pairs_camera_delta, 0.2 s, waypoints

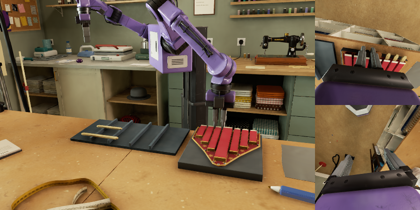R -359 -337 1367, 3 95 31, 23 30 -93, 94. L 221 71 953, 3 95 31, 94 8 -33, 15. Camera 408, -3 -95 -31

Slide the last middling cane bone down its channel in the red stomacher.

R: position x=+0 y=+0 z=+0 | L: position x=-3 y=-22 z=-3 rotation rx=+0.0 ry=+0.9 rz=+0.3
